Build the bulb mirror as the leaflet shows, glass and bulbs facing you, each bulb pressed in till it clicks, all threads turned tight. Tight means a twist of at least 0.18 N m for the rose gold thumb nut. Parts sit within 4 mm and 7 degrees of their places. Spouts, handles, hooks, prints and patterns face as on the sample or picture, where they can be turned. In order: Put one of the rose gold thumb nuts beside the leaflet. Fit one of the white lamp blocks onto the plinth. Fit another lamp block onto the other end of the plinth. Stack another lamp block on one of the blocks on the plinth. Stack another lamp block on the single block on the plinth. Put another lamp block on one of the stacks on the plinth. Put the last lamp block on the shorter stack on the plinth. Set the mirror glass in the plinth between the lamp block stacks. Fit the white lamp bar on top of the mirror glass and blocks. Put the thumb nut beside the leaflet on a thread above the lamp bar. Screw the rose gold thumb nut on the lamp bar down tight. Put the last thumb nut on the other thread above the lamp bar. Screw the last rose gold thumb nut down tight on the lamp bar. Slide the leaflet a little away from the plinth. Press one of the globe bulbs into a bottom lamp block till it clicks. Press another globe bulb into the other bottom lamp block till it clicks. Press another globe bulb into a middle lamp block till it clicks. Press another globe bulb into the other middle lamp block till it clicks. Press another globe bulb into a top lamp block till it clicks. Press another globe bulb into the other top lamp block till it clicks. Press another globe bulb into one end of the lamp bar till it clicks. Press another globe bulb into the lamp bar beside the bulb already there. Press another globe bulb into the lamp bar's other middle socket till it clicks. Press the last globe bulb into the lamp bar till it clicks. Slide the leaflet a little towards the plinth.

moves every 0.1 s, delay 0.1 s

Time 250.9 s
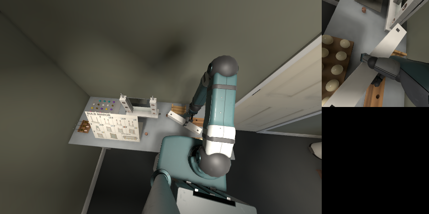C562 R561719331548580464437560549000t582561584i520537611m505540610e557574330 E512562

R478476502500519501500
R477476502499519501500
R476475502499519501500
R476474502500520501500
R475474502500520501500
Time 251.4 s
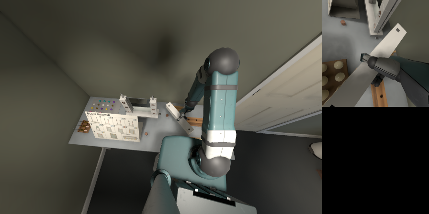C562 R547705331530580448461560570000t582561584i520536611m505540610e546559321 E512562

R474474503500519501500
R472475503500519501500
R471475503500519501500
R471474503500519501500
R470473504500519501500
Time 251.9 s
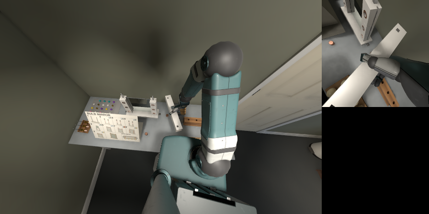C562 R533693332512580441484560579000t582561584i520536611m505540610e540551313 E512562

R469474504500519501500
R468474505500519501500
R467474505500520501500
R467475505500520501500
R467476505500519501500
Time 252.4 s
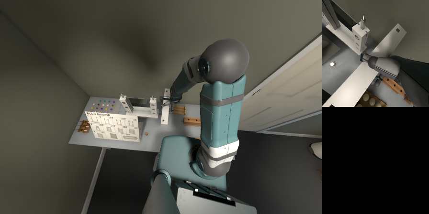C562 R515679334490580441513560579000t582562584i520536611m505540610e534543301 E512562

R466476506500519501500
R465477506500519501500
R464479507500519501500
R463480508500519501500
R463482508500519501500
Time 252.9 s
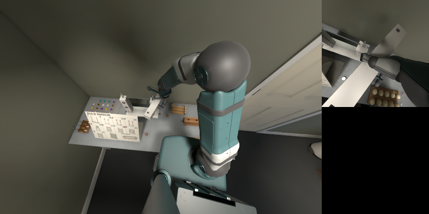C562 R495667338470580448540560570000t581562584i520536611m505540610e529540294 E512562

R463484509500519501500
R463487510500519501500
R463490512500520501500
R463492513500520501500
R464494512500519501500
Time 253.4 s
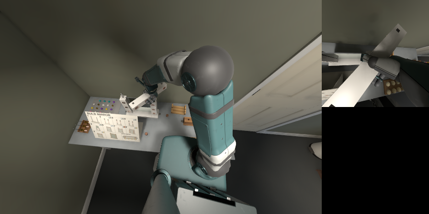C562 R474660344453580462562560551000t582562584i520536611m505540610e522541292 E512562

R465495512500519501500
R466496513500519501500
R468497513500519501500
R470497513500519501500
R471497513500519501500
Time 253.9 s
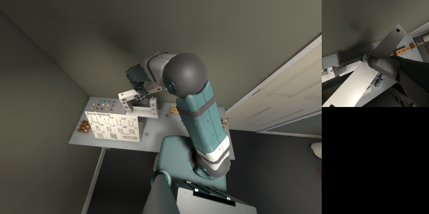C562 R455659351443580480576560526000t582562584i520536611m505540610e513547296 E512562

R474498512500519501500
R477499511500519501500
R481498510500518501500
R485499509500516501500
R490503506500512500500
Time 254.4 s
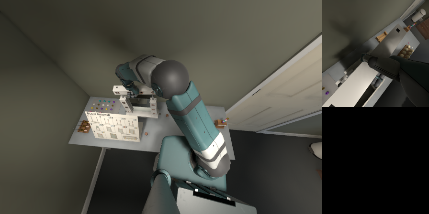C562 R442658358440580501580560499000t582562584i520536611m505540610e505554299 E512562

R495508503500507500500
R498510502
R500510500
R501506500
hold
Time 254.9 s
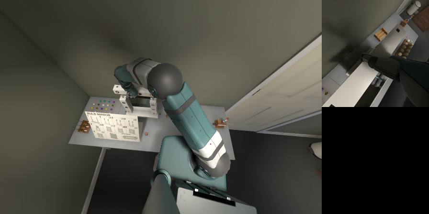C562 R440663360440580506579560492000t582562584i520536611m505540610e502558301 E512562

hold
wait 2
R501499499500501499500
hold
hold
R500499500
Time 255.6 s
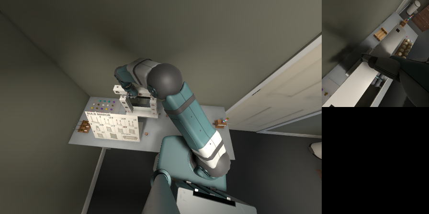C562 R440663360440580507579560491000t581562584i520536611m505540610e502559301 E512562

hold
hold
R501503500
R501507499500499499500
R501511499
R501512500500499499500
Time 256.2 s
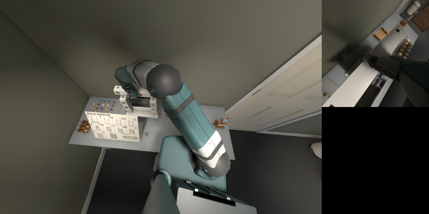C562 R440665360441580506580560491000t582562584i520536611m505540610e501560302 E512562

R501511500
R501510500500500499500
R501508499
R501505500
R501503500
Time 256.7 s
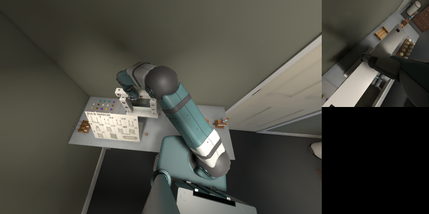C562 R440671360441581505580559491000t582562584i520536611m505540610e499563303 E512562

hold
R500499499
hold
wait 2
R501501500
R501504500
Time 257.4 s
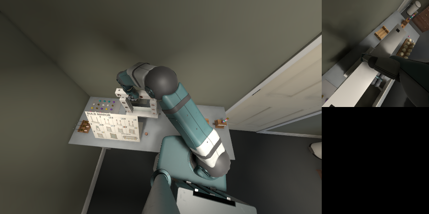C562 R440672360441581505580559491000t582562584i520536611m505540610e499563304 E512562

R500507500
R500507499
R500507500
R500505500
R501502500
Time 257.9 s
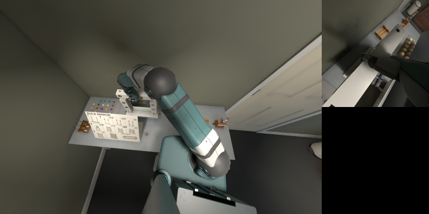C562 R440676360441581505580559491000t582562584i520536611m505540610e498565305 E512562

hold
hold
R500499500
R500500500i500503502
R500504500t486511499i501505502
R500508500
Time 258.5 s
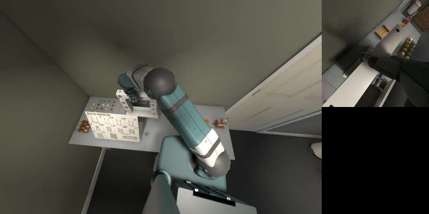C562 R440677360441581505580559491000t583562583i519537611m505540610e498565305 E512562

R501512503i501504501
R501515503i500501501
R501512503
R502508501
R502505500
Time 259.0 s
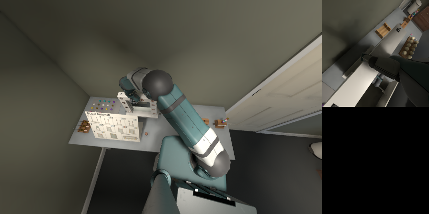C562 R440683360441581505580559491000t580564584i520540613m505540610e497569306 E512562

R502504499
R502504499
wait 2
Rt511488501
Rt509490499
R502503500t513489497
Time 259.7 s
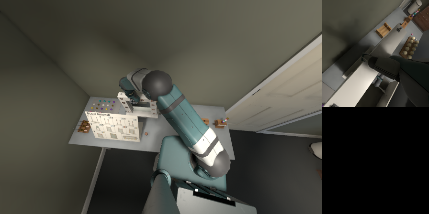C562 R439684360441581505580559491000t582563584i520540613m505540610e496570307 E512562

Rt513489495
R501502501t509490497
Rt504492499
Rt501494500
Rt501495500
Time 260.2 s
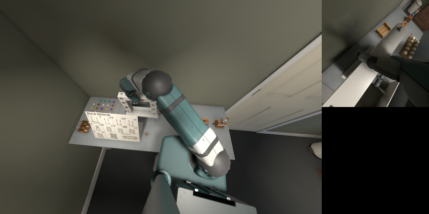C562 R440684360441581505580559491000t598546580i520540613m505540610e496570307 E512562

R500500501500499500500t502495499
Rt502495499
Rt502495499
Rt502495499
Rt502495499
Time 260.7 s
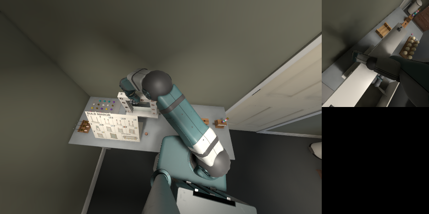C562 R440684360441581505580559491000t600539579i520540613m505540610e496570307 E512562

R501497500t502495499
R500492499t502495499
R500483498t502495499
R500475498t501496499
R500469498t501499499
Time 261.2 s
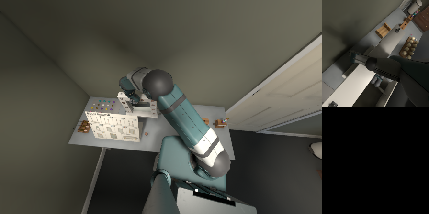C562 R440681359441581505580559491000t603532578i520540613m505540610e497567305 E512562

R500466499t501502499
R500467499t500503499
R501471499t500503499
R501480500
R500488501t500502500
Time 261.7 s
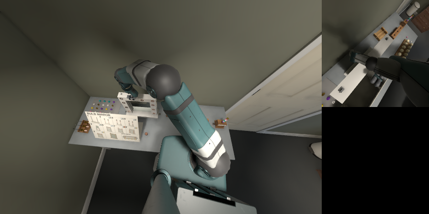C562 R440664359441581505580559492000t604533576i520540613m505540610e501559301 E512562

hold
R500498500t500501500
hold
hold
hold
